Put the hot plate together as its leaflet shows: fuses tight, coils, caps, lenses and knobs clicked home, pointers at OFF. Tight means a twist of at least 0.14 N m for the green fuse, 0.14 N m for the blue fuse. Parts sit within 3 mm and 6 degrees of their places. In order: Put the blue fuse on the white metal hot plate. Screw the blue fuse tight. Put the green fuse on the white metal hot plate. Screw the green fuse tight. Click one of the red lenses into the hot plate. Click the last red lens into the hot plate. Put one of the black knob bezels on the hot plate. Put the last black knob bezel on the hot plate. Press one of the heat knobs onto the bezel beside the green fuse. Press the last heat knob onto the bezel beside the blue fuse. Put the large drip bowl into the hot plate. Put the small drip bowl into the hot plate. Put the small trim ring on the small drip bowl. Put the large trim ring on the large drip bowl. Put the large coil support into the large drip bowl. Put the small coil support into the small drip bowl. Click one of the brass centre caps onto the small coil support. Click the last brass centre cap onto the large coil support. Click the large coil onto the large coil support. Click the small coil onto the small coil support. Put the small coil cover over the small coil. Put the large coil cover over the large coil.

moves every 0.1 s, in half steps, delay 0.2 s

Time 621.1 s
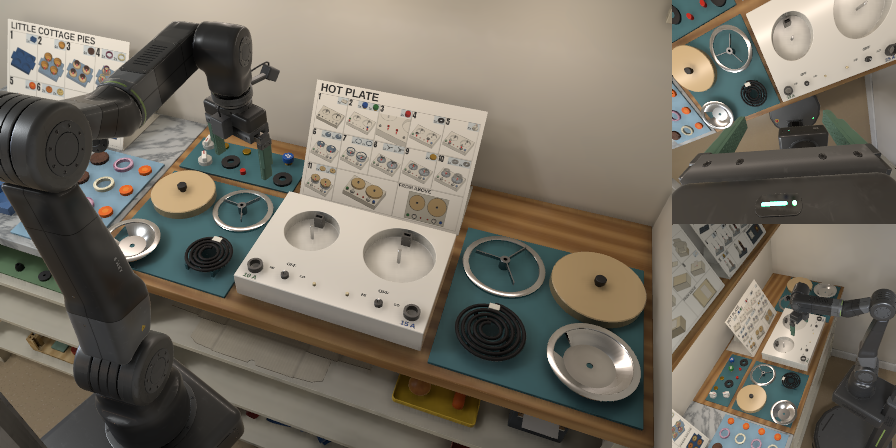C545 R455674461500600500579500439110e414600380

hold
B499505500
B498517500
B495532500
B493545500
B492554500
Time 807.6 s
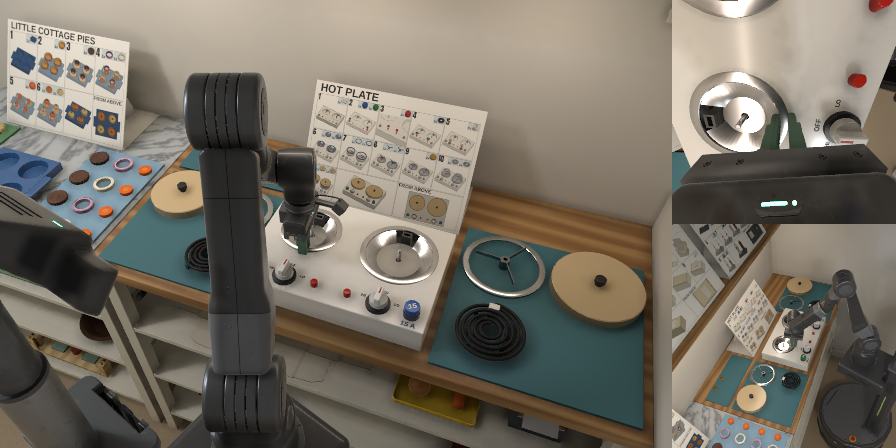C545 R480741467500600500479500402011e464611410

hold
R501498497
hold
hold
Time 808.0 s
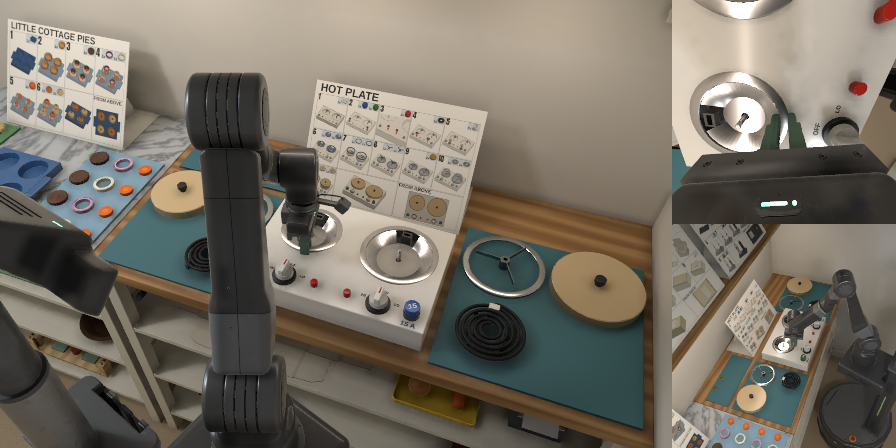C545 R481741467500600500483500402011e464611410

hold
hold
R499498498500500500514
hold
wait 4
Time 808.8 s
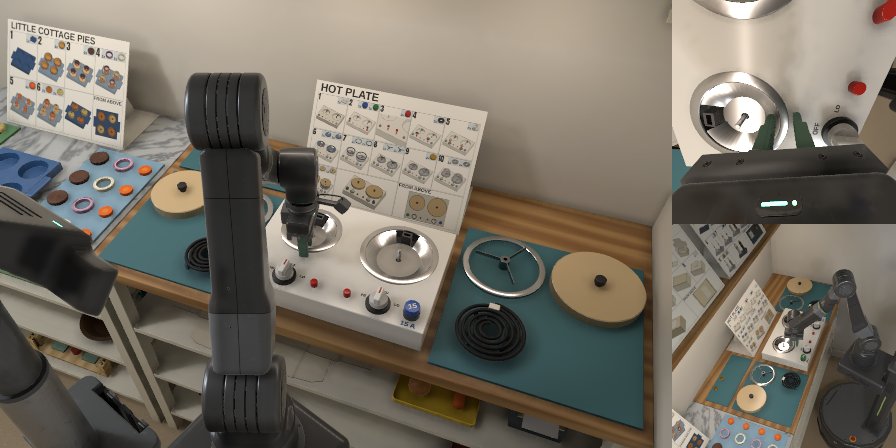C545 R481740467500600500483500402025e464611410

R495466504502498499500
R486438514502492499505
R462446539500472500500
R440478566498450501500
R428498582498438501497
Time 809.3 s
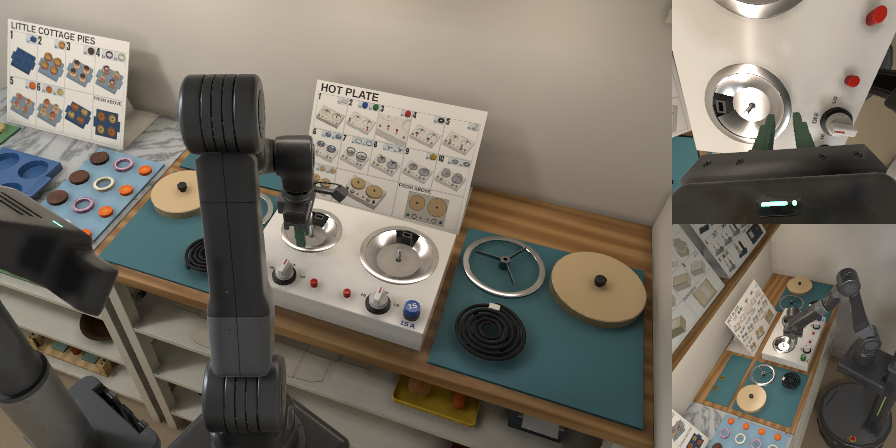C545 R475731473500600500497500400030e462609406

R428506582500436500500
R427510580500436500500
R430516576501438502500
R436534570503446501500
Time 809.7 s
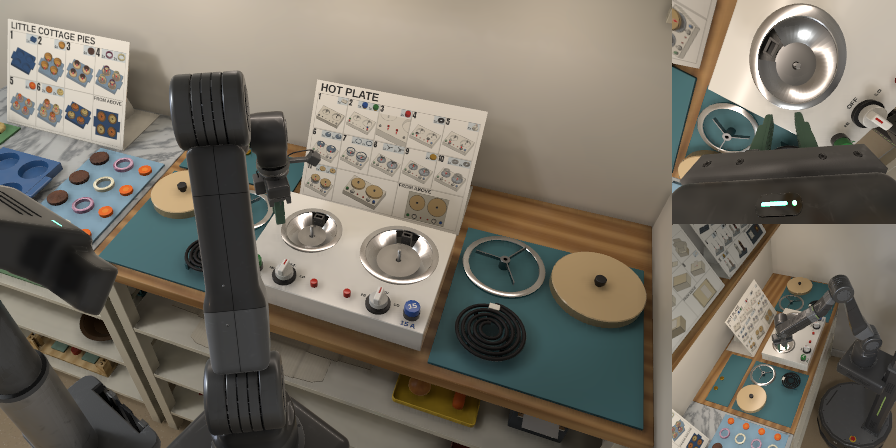C545 R459733491501600499543499410027e455615417

R448552558503458501500
R469558534500476500500
R489552511
R499532498
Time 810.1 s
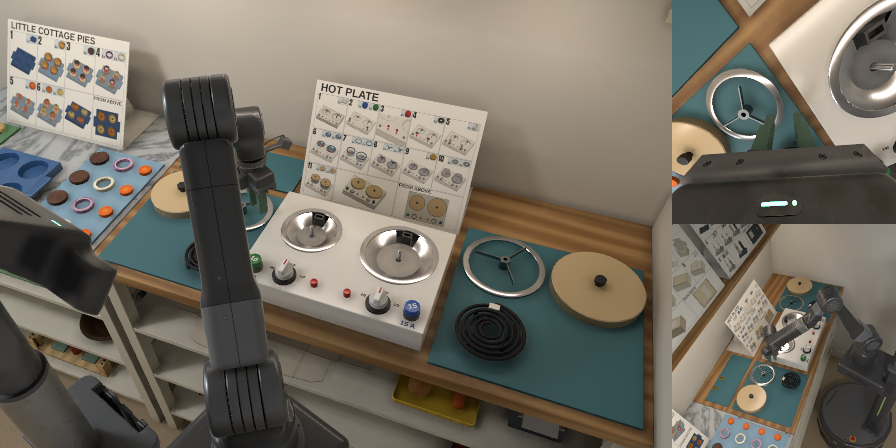C545 R450744502501600499565499424027e449625430

hold
hold
hold
R501498497
hold
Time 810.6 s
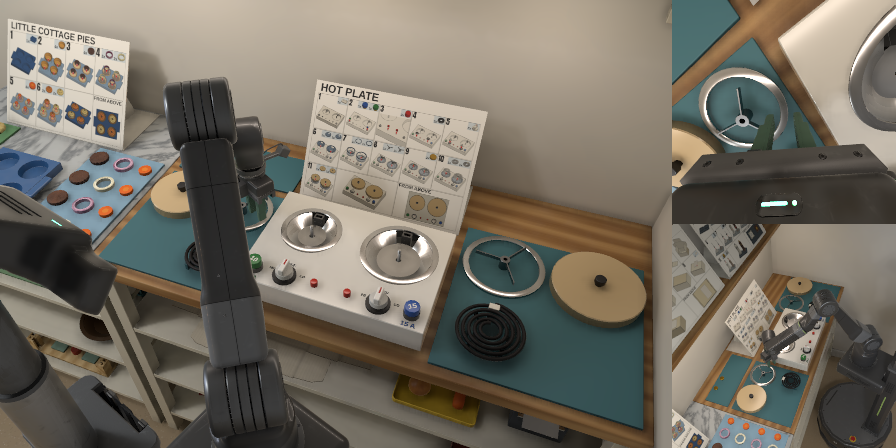C545 R450747502500600500564500424027e448626432

R503498497
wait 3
R497506497
R496516495
R497532497
